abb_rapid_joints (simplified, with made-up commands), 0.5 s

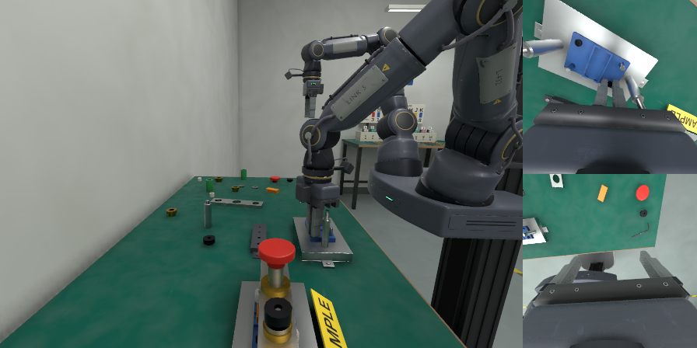R joints -2 7 12 100 -21 80 19, 391 -213 314, 0 0 -100, 0 -100 0, 110. L joints 28 40 29 110 -57 48 -118, 434 241 49, 0 0 -100, -39 92 0, 9. Torso joints 506. Base. Camera 540 787 314, 3 -97 -23, -100 -4 1
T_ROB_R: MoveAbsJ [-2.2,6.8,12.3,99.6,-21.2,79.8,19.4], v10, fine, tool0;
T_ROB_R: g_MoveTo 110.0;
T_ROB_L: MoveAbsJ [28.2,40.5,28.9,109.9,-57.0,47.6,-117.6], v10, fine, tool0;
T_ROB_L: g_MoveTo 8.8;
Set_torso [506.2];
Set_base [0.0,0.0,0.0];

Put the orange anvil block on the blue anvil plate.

T_ROB_R: MoveAbsJ [-2.2,6.8,12.2,99.5,-21.2,79.9,19.3], v10, fine, tool0;
T_ROB_R: g_MoveTo 44.3;
T_ROB_L: MoveAbsJ [28.2,40.5,28.8,109.9,-57.1,47.6,-117.6], v10, fine, tool0;
T_ROB_L: g_MoveTo 23.8;
